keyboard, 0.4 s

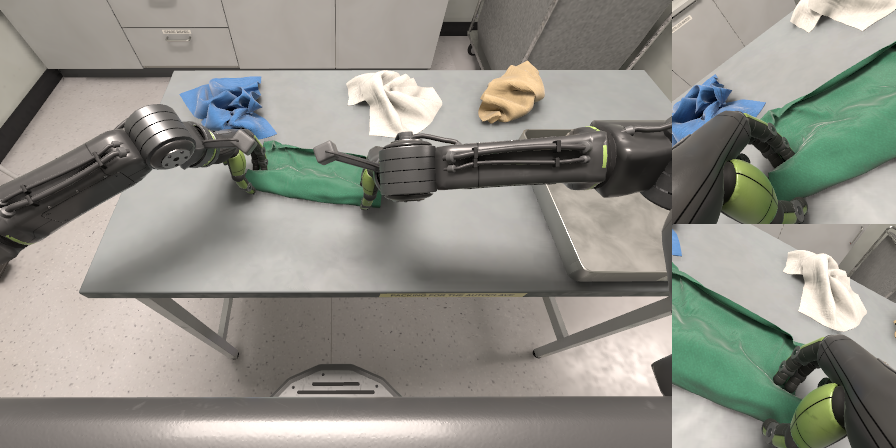R 58 486 371, -17 99 3, 19 0 98, 35, tips 15 21 124, 24 71 125, 6 71 125, -10 40 66, -22 39 60. L -156 487 410, 18 98 -3, -19 0 -98, 38, tips 15 -19 125, 23 -71 126, 6 -72 125, -10 -40 66, -21 -39 60. Base. Head 0 58. Camera 1325, 0 85 53, 100 0 0

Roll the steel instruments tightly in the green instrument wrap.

R> x12 thumb 0 5 0 index 0 -5 0 middle 0 -6 0 L> x15 thumb 0 -6 0 index 0 7 0 middle 0 6 0
